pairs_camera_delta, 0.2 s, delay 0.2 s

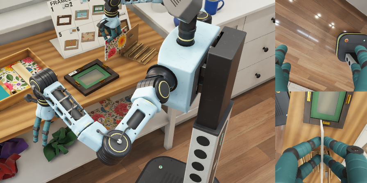R -128 -255 1993, -6 71 70, -80 -46 39, 0, tips 19 -5 131, 19 9 131, -19 8 131, -19 -6 131. L -302 129 1472, -3 74 68, 45 -60 67, 112, tips 19 66 131, 19 -66 131, -19 -66 131, -19 66 131. Base. Camera 1371, 3 -73 -68

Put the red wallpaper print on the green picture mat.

R: position x=-85 y=+62 z=-28 rotation rx=+5.0 ry=+0.6 rz=+9.5 thumb thumb_x=+0 thumb_y=+16 thumb_z=-9 index index_x=+0 index_y=-24 index_z=-14 middle middle_x=+0 middle_y=-27 middle_z=-16 ring ring_x=+0 ring_y=+24 ring_z=-14 | L: position x=+0 y=+0 z=+0 rotation rx=+0.1 ry=+0.0 rz=+0.0 | base forward=+0 left=+0 turn_left=+0.0
